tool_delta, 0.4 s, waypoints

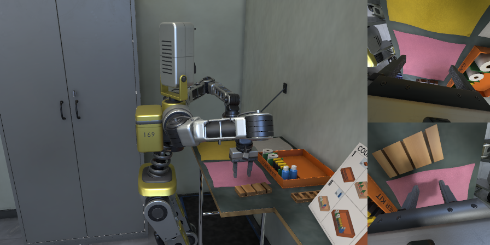R 244 627 1190, -1 100 8, -99 0 -13, 51. L 228 562 1395, -3 96 -28, 100 4 5, 110. Base. Camera 674, 0 31 95, 100 1 0

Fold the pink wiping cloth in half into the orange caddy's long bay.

R500500500500499500500 L507491517496516494500 B500500500
